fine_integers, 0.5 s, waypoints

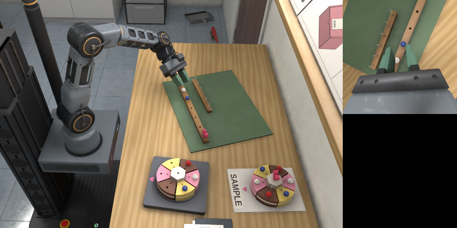R 470 186 93, 53 -47 -71, -66 -75 -1, 27. Base. Camera 467 -886 1002, -3 70 -72, 100 4 0
47022,18576,9349,25016,-9538,10420,2741,0,0,0

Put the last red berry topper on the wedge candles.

46283,25664,7531,25970,-7991,10731,2741,10,0,3
